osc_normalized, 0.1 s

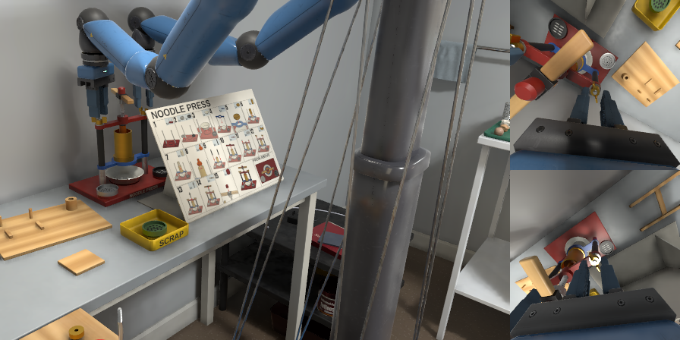R 627 7 237, 0 0 -100, -38 -93 0, 24. L 630 157 237, 0 0 -100, -36 93 0, 24. Base. Camera -467 909 595, 56 -74 -37, -78 -62 6

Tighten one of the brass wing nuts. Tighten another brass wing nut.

[0.001, 0.000, -0.028, 0.000, 0.000, -0.200, 0.49, 0.001, 0.000, -0.029, 0.001, 0.001, -0.200, 0.49, 0.000, 0.000, 0.000]
